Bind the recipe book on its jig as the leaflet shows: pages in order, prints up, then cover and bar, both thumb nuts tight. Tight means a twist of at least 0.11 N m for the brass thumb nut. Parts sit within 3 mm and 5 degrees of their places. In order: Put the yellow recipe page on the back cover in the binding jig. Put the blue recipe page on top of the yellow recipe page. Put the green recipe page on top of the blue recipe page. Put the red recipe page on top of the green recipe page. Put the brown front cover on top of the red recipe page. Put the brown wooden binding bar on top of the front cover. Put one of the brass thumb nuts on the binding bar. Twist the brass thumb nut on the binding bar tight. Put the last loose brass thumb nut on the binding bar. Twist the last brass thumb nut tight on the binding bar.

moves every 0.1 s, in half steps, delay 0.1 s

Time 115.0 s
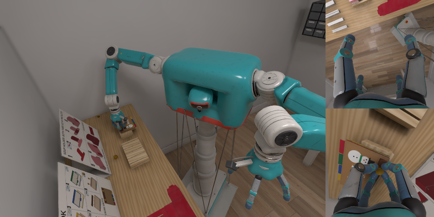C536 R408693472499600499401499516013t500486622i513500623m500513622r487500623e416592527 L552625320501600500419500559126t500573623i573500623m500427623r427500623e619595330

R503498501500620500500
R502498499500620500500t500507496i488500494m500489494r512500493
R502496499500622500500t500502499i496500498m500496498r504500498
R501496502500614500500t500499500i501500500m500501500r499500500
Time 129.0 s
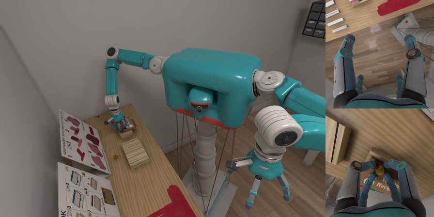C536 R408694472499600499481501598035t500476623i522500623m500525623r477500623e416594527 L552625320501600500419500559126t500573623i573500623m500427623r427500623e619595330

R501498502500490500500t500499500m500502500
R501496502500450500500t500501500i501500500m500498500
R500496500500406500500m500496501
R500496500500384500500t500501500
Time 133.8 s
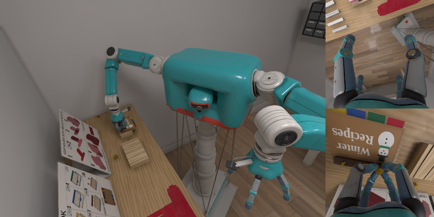C536 R408694472499600499463499407014t500486623i514500623m500513623r487500623e416592526 L552625320501600500419500559126t500573623i573500623m500427623r427500623e619595330

R501498502500622500500
R501498502500622500500
R501498502499622498500
R501498502499616498500
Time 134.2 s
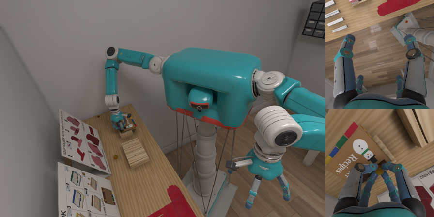C536 R408694472499600499404499471014t500485623i514500623m500513623r486500623e416593527 L552625320501600500419500559126t500573623i573500623m500427623r427500623e619595330

R503498501500588500500
R503498501500560500500
R502498499500544500500
R503498501500540500500
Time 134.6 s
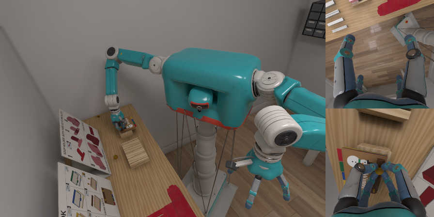C536 R408694472499600499402499522013t500486623i513500623m500512623r486500623e416593527 L552625320501600500419500559126t500573623i573500623m500427623r427500623e619595330

R503496501500540500500
R502498499500540500500
R502498499500542500500
R502498499500542500500
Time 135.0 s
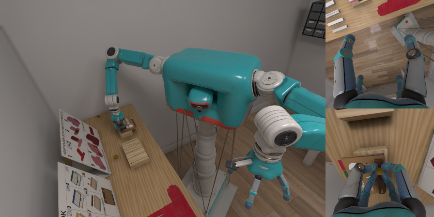C536 R408694472499600499413500550013t500486623i513500623m500513623r486500623e416593527 L552625320501600500419500559126t500573623i573500623m500427623r427500623e619595330

R502498499500540500500
R502498499499540498500e498494496
R502498499497540499500t500512493i483500490m500481489
R500498500500494500500
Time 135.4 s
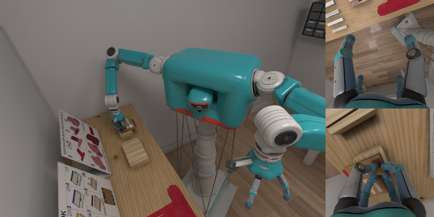C536 R408694472499600499432500573013t500486623i513500623m500512623r486500623e416593527 L552625320501600500419500559126t500573623i573500623m500427623r427500623e619595330

hold
hold
hold
hold
R502496499500510500500t500511494i486500492m499485492r516500491
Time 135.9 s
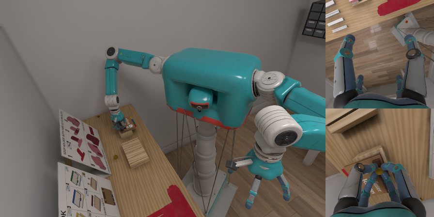C536 R408694472499600499425500566013t500486623i513500623m500512623r486500623e416593527 L552625320501600500419500559126t500573623i573500623m500427623r427500623e619595330

R504496498500520500500t500509495i488500494m499488494r513500493
R504496498500522500500i488500493m499487493r515500492
R504496498500520500500t500510494i486500492m499484492r517500491
R504496498498514501500t500512493i484500491m499482490r519500489
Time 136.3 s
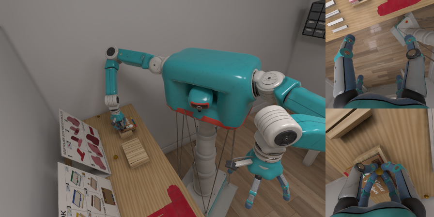C536 R408694472499600500435499576013t500486622i513500623m500513623r486500623e416593527 L552625321501600500419500559126t500573623i573500623m500427623r427500623e619595330

Ri483500490m499481489r520500488
Rm499482489
Rm499482490
R500498500500500500500m499482490
Rm499482490
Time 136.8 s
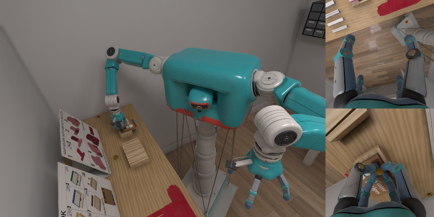C536 R408694472498600500436499577013t500486622i513500622m500512623r486500623e416593527 L552625321501600500419500559126t500573623i573500623m500427623r427500623e619595330

Rm499482490
Rm499482490
Rt500510494i486500492m499485492r517500491
Rt500504498i494500497m499493497r507500497
Rt500499500i501500500m500501500r499500500
Rt500498500i502500500m500502500r498500500
R503496501t500497500i503500500m500503500r497500500
